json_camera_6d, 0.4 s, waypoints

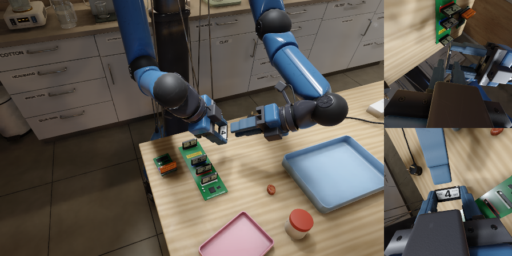R 82 11 678, 57 41 71, -8 89 -45, 47. L 125 4 663, -81 20 55, -58 -41 -70, 18. Camera 1445, 0 -72 -70
{"right": {"position": [0.082, 0.011, 0.678], "rotation": [0.815, -0.202, -0.544, -0.080, 0.889, -0.450], "gripper": 0.047}, "left": {"position": [0.125, 0.004, 0.663], "rotation": [-0.082, 0.889, -0.450, -0.579, -0.410, -0.705], "gripper": 0.018}}

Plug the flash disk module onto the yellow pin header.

{"right": {"position": [0.082, 0.011, 0.678], "rotation": [0.815, -0.202, -0.544, -0.080, 0.889, -0.450], "gripper": 0.036}, "left": {"position": [0.097, 0.012, 0.679], "rotation": [-0.083, 0.890, -0.449, -0.592, -0.406, -0.696], "gripper": 0.014}}
